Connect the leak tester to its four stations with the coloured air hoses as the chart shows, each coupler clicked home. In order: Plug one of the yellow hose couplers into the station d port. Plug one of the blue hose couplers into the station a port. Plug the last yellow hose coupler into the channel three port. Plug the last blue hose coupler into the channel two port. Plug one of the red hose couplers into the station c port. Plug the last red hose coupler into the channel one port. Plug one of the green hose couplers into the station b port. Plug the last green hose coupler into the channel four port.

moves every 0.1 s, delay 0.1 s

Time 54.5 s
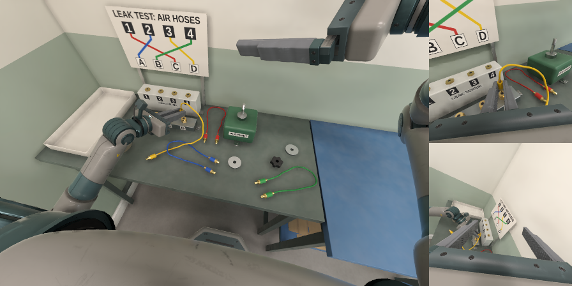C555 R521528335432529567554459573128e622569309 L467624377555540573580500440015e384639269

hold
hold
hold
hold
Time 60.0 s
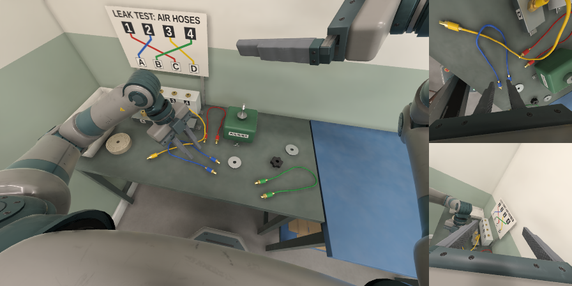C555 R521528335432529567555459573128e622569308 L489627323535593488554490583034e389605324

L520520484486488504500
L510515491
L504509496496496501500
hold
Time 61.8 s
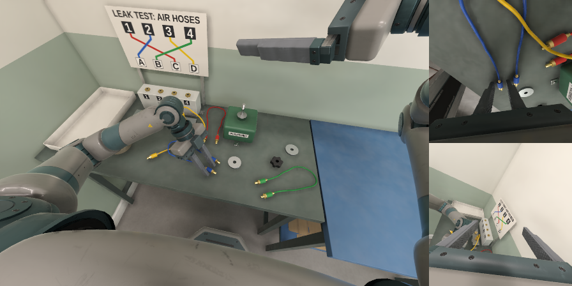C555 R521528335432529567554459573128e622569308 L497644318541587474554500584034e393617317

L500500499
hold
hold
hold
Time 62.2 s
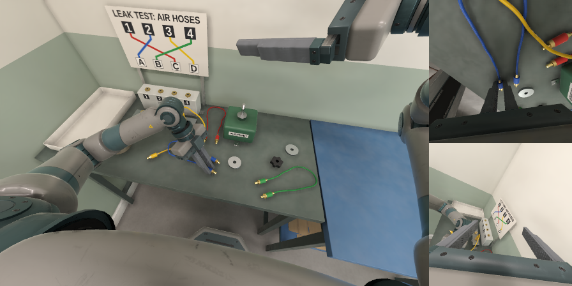C555 R521528335432529567554459573128e622569308 L497644318541587474554500584015e393617317

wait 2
L498491501502501500500
L495482503503501500500
L489468508506503498500
L481458513508505494500
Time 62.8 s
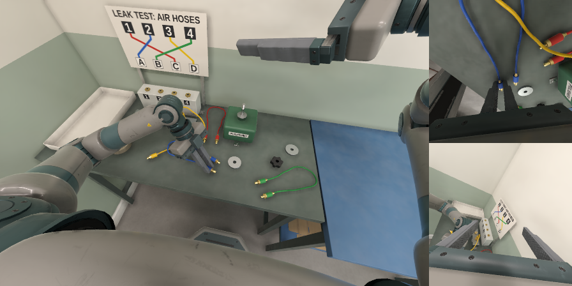C555 R521528335432529567554459573128e622569308 L496640319541588476554498584015e392614318

L469453520510509488500
L458453524511511482500
L449459528513513477500
L444466531516514474500
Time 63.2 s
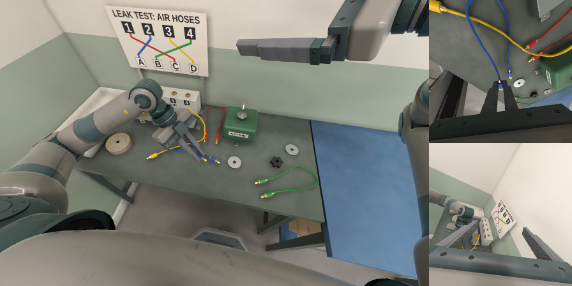C555 R521528335432529567554459573128e622569308 L485627326552583480561480577015e376605313

L442473533521514476500
L443478535526513480500
L445482535531511486500
L448485534534509491500
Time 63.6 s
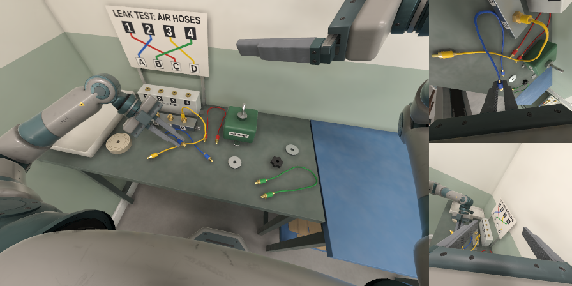C555 R521528335432529567554459573128e623569308 L467619337569572490562448559015e356594294

L451488533536507495500
L454490532536506498500
L460492529533505502500e473447466
L466493525529504505500e480450475
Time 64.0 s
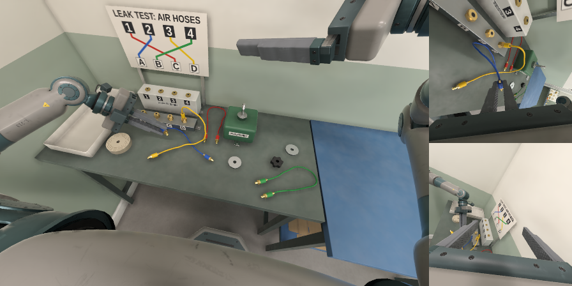C555 R521528335432529567554459573128e623569309 L453616347572568512563429531015e344579280

L471494523526503507500e486467479
L471494524526502509500e492489479
L468495526529501512500e496509476
L465494528530500516500e498517477
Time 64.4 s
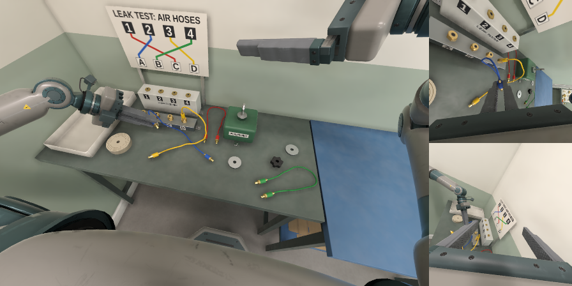C555 R521528335432529567554459573128e623569308 L443615355567568529569429508015e341572273

L464495529530499520500
L465495530529497523500
L467496529528496524500
L469496529527496525500
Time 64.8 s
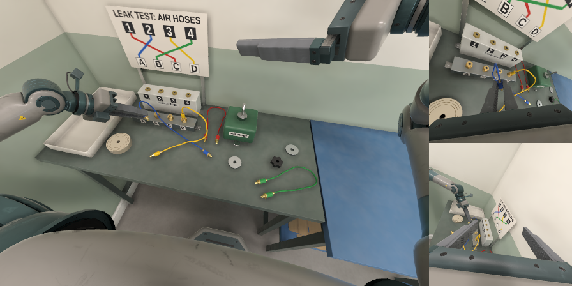C555 R521528335432529567554459573128e623569309 L432614365551569552584446489015e341577268

L470498529527496525500
L472501532527496526500
L474507533527496525500
L480514535525497523500e512535504
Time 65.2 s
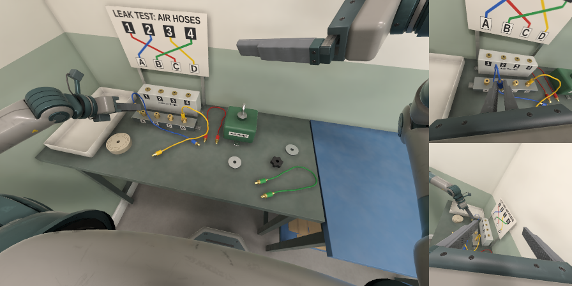C555 R521528335432529567554459573128e623569309 L423615375531562572595475481015e342582267

L486521535523499520500
L493524530518500516500e522553502
L498523523513501511500e526556499
L501516514
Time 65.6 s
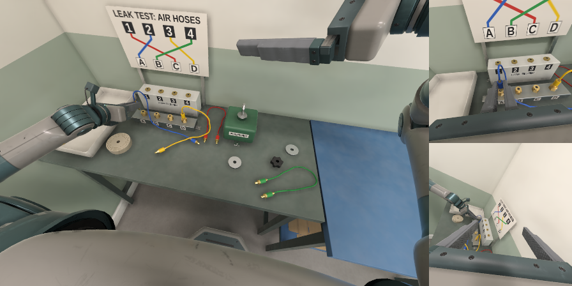C555 R521528335432529567554459573128e623569309 L419622385520550584598497479015e347596267

L502508507504500503500
hold
hold
hold
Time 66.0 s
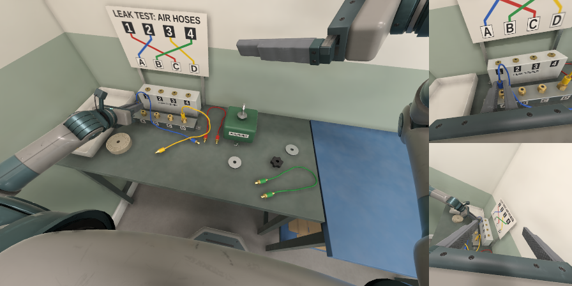C555 R521528335432529567554459573128e623569309 L420624387519547586598501479015e351603266

hold
hold
hold
hold
hold
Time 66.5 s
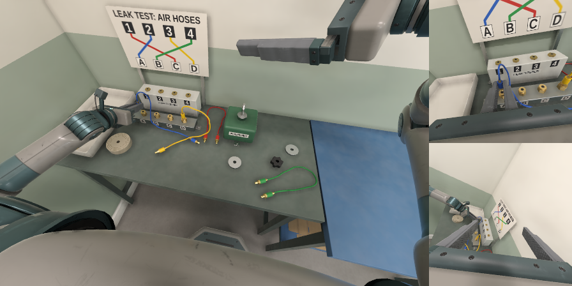C555 R521528335432529567554459573128e623569309 L420624387519548586598501479015e351603266

hold
L501500499
L501505499
L501511500500501500500
L501515500
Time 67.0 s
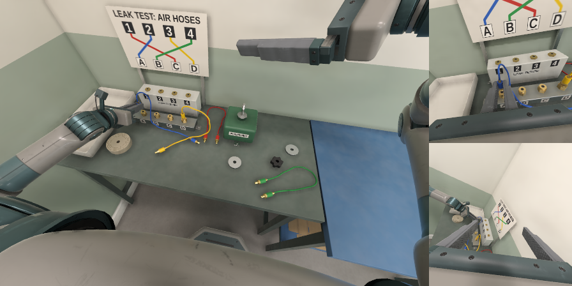C555 R521528335432529567554459573128e623569309 L420626387519548586598500479015e351604266

L500517499
L500517498499500500500
L500519497
L500520497496500500500
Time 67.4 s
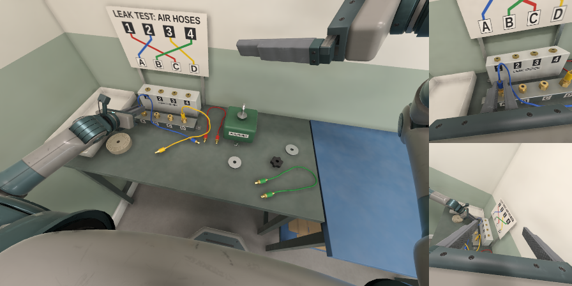C555 R521528335432529567554459573128e622569309 L420629388519546586598501478015e352607265

L500519497
L500518497494500501500
L500515497
L500516497
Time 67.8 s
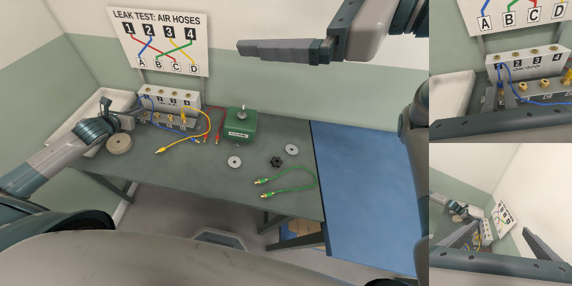C555 R521528336432529567554459573128e622570309 L420631388519546586597501478015e353608265

L500517497
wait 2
L500511497e503504503
L500506497494500500519e505507502
L500505497e505507503
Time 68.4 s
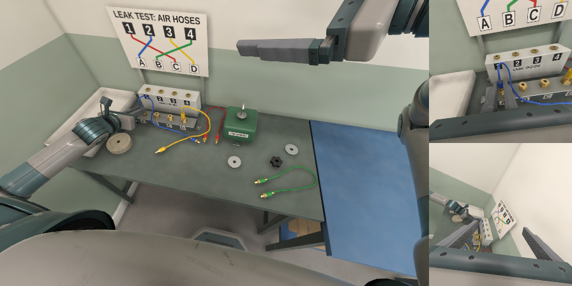C555 R521528336432529567554459573128e622570309 L420631388519547586597501478015e354609265

L500498499497500500500e503503504
Le500499503
L500495496
L500491492
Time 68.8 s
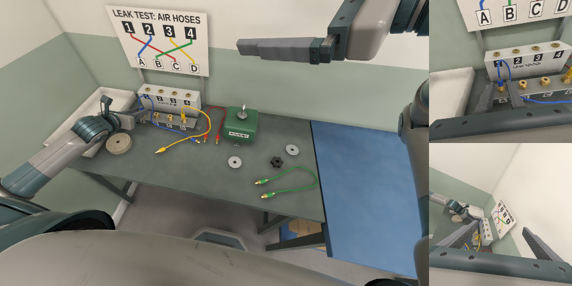C555 R521528335432529567554459573128e623569309 L420632387519550584598500478034e355610264

L498486486500500501500
L497476476499500502500e486479492
L498470467498502505500e479466492
L504469463494505512500e475450508
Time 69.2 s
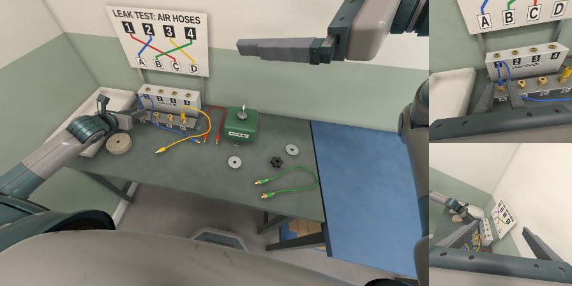C555 R521528335432529567554459573128e623569308 L419628383519551584598501478034e351605261

L510475463490508519500e476440527
L514485470487510523500e483444541
L514494477486510523500e494463545
L514499483486510521500
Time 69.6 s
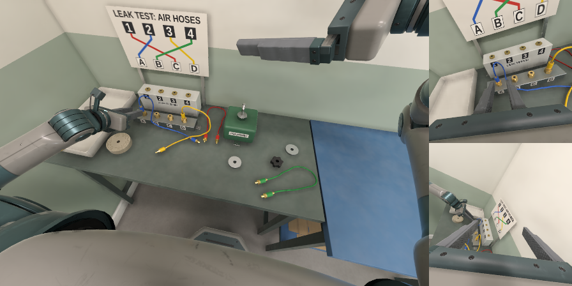C555 R521528335432529567554459573128e623569309 L422621373515562577594516469034e345589271

L514501485486510520500
L515502486486511519500
L517503486484511519500
L520503485481512519500
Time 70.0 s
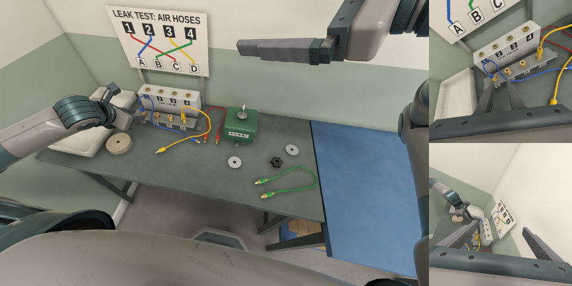C555 R521528335432529567554459573128e623569309 L426622368508575566585530456034e350590284

L522503483479512519500
L525503482476512519500
L526503480474512519500e551507571
L526502481475511517500e545490567
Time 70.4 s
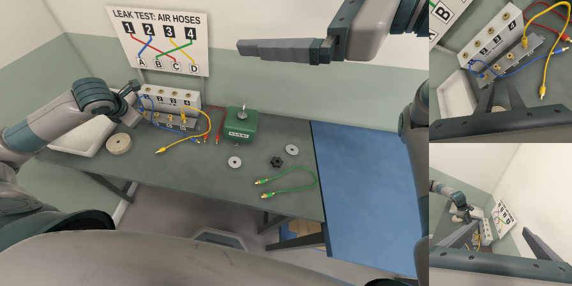C555 R521528335432529567554459573128e622569309 L432623363498588547572534439034e363596304

L523500482476509515500e534470560
L522500482477507514500e527455555
L523500481476505513500e528448553
L525500479475504513500e534447552
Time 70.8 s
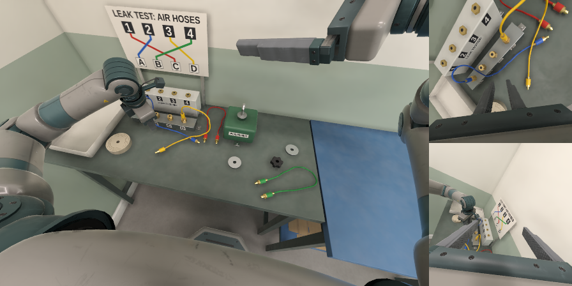C555 R521528335432529567554459573128e622569308 L440624358486596524560527425034e373585322

L531500476474501514500e546449554
L536502473472499516500e557453554
L532509473473498516500e557463546
L522517475475499515500e550473535
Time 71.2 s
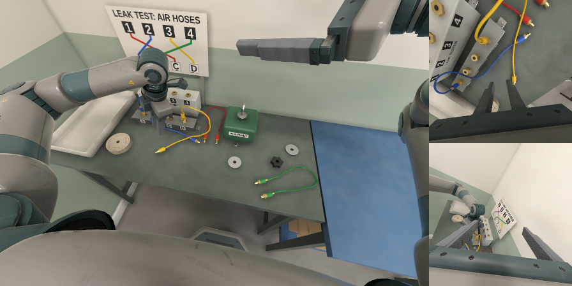C555 R521528335432529567555459573128e622569308 L449625351472596497555514418034e389570338

L510522481480500511500e535482522
L502522486484502507500e524487514
L499515492e512492507
L499509495495501501500e505496503
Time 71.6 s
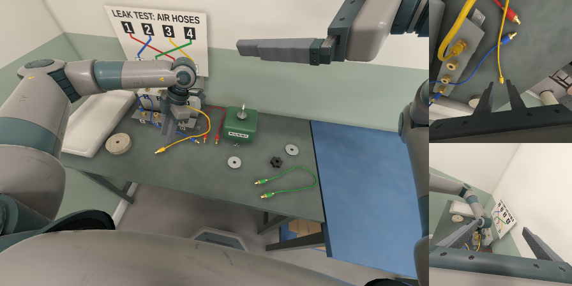C555 R521528335432529567555459573128e622569308 L453632345460588477554502416034e397565343

hold
hold
L500499499500500500500
hold
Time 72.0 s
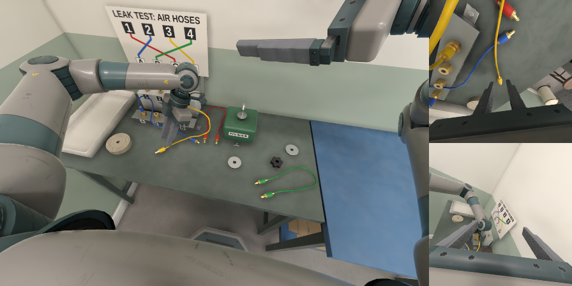C555 R521528335432529567554459573128e622569308 L453633344459588475553500415034e398565344

L499500499
L497504498500500501500e501497501
L493511496499501501500e500493501
L489519494499501502500e498487501
L485525491e499484501
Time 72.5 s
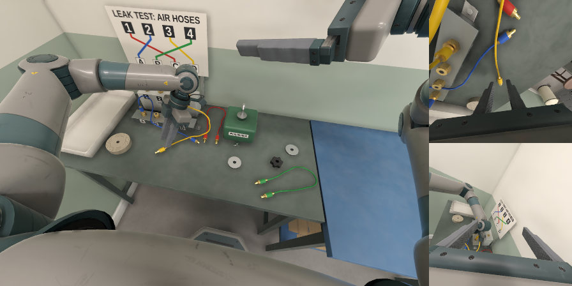C555 R521528335432529567554459573128e622569308 L451636344458587474553500415034e397563344

L485525491499501501500e500486501
L487522492e499492500
L492514494
L496507497
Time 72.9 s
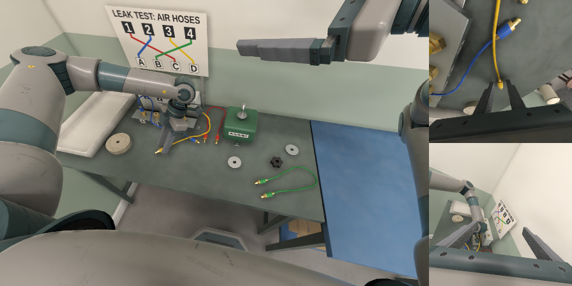C555 R521528335432529567554459573128e622569308 L447643341457586474552500415034e397559344

hold
L499500499500500500466
hold
hold
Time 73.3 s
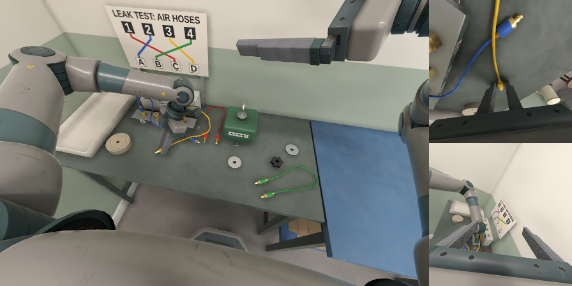C555 R521528335432529567554459573128e622569308 L446644341457586474552500415015e396559344

hold
hold
hold
hold
L502492501502500499500
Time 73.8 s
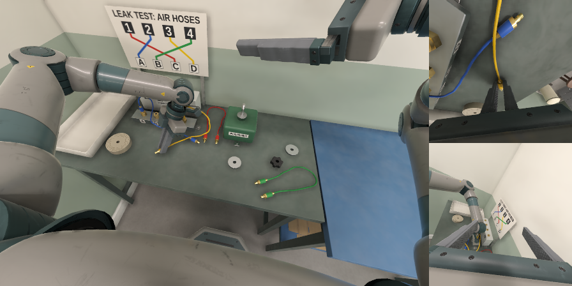C555 R521528335432529567554459573128e622569308 L446644341457586473552500415014e396560344

L503483503503499498500
L505469509507499495500
L506459516510498492500
L506454526516496487500
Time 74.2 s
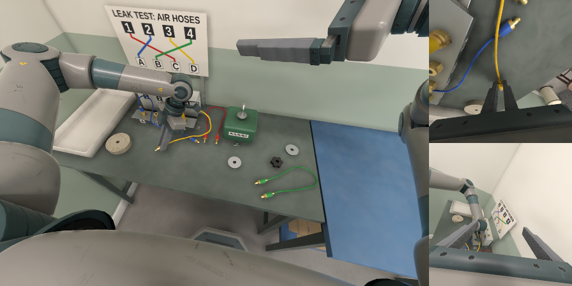C555 R521528335432529567554459573128e622569308 L448637344461589478553503415014e393555342

L506454534521495483500
L504459540524494480500
L503464542526494478500
L502468543526494477500e454491465
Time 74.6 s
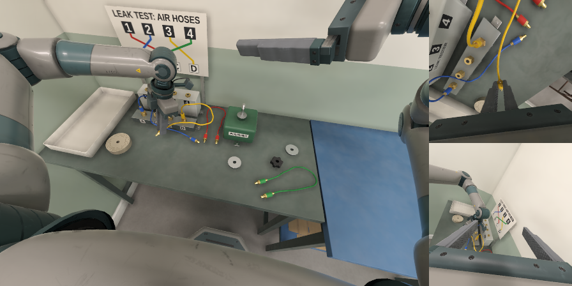C555 R521528335432529567554459573128e622569308 L449624355480598498559511420014e381548335

L502470543526494476500e454496462
L502470544525494476500e456499461
L502470543525495475500
L503468543525495474500
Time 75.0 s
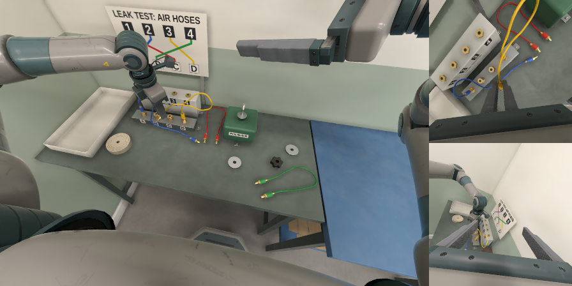C555 R521528335432529567554459573128e622569308 L450615369504597524567515428014e367547323

L502468543524495474500
L502468543524495473500
L503470543523495473500
L504476543523495473500
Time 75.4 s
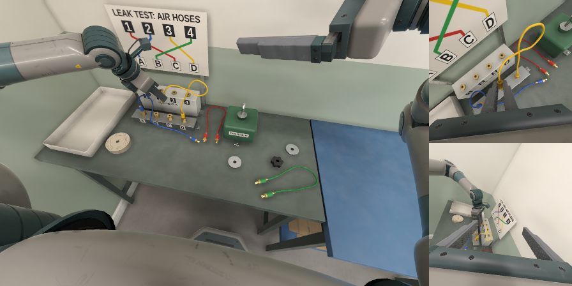C555 R521527335432529567554459573128e622568309 L451606383528583548575512435014e357550311

L507484544523496473500e484516475
L510499542521497475500
L513511538518498478500
L513520528513499483500
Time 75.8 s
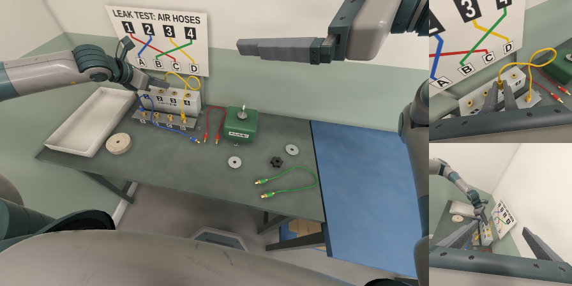C555 R521528335432529567554459573128e623569308 L453604397545561565580505440014e353556305

L512521519508500488500
L508515509505500493500
hold
L502503500
